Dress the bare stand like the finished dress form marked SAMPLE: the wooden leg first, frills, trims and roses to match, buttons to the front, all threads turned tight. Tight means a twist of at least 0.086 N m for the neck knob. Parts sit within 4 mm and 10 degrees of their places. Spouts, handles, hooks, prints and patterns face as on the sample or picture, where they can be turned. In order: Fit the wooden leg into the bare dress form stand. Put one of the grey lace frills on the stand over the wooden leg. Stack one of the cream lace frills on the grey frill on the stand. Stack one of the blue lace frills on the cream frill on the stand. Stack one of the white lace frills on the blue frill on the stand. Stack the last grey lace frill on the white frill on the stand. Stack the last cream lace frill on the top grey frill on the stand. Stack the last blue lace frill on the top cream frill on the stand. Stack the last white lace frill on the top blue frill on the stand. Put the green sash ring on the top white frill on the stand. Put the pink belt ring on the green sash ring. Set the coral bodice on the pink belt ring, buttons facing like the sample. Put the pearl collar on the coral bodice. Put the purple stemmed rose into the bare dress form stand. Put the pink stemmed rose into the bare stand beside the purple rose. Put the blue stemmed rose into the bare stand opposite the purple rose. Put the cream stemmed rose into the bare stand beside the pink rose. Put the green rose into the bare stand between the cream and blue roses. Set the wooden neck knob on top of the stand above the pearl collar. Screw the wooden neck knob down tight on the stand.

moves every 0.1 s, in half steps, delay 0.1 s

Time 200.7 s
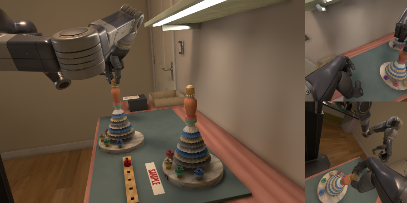C516 R460532454500600499440500580017t515531624i524563626m507563625r490540561l479539555e460502367 L445535507507594466402500481022t517479607i517428608m506456574r490460566l479461560e366540547

R498498498502604500500e474448427
R498498498500598500500r500501498l500501498
R498498498500590500500
R498498500502584500500e485418496
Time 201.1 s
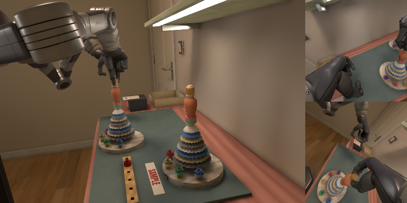C516 R460532453500600499512501599017t514531624i524563626m507563625r491540558l479540553e455492351 L445535507507594466402500481022t517479607i517428608m506456574r490460566l479461560e366540548

R498498498502582500500t502514496r499501499l500501499e496438515
R498498498500582500500e514482540
R498498500500590502500e530518567
R498498500500600502500r500501499l500501499e529502593
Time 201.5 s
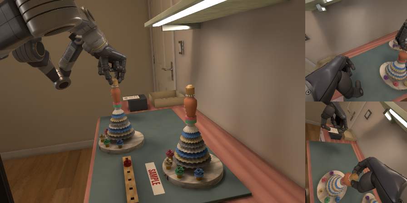C516 R460532453500600500568500573017t515531624i524563626m507563625r490541557l478541552e454480354 L445535507507594466402500480022t517479607i517428608m506456574r490460566l479461560e366540547

R500498500500608500500
R500498500500610498500
R498498500498610500500e501476621
R500498500498610500500e487460611
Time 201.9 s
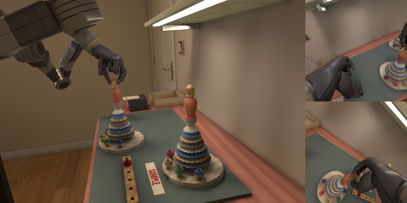C516 R460532454500600501600500501017t514531625i524562626m506563625r490542556l478542551e459478376 L445535507507594466402500481022t517479607i517428608m506456574r490460566l479461560e366540547

R500498500498582500500e482460575
R498496498500538500500
R497496496500510500500
hold
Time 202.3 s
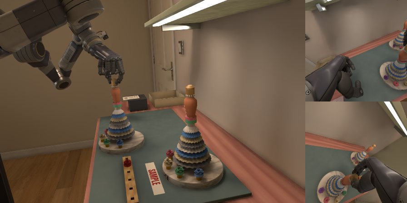C516 R460532454501600500589500455017t514531624i523562626m506563625r490542556l478542551e457472392 L445535508507594466402500480022t517479607i517428608m506456574r490460566l479461560e366540547

Rt504514496r500501500
Rt502507498i500497499m500497499
R500498498500498500500t499500500i500501500m500501500r500499500
R500498498500496500500t499498500i500502500m500502500r500499500
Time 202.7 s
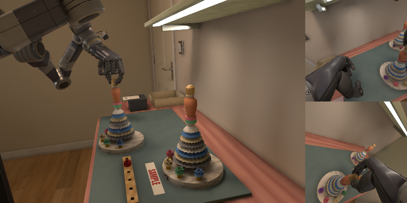C516 R460532454500600500589500455018t514530625i524563626m506563625r490543556l478542551e457472392 L445535508507594466402500481022t517479607i517428608m506456574r490460566l479461560e366540547

R498498498500496500500t500498500i500503500m500503500
R498498498500468502500t500497500i500504500m500504500
R499500496500426502500t501493500i500508500m500507500r500499502l500499502e502494431
R499500494500400500500i500506500m500505500r500499504l500499503
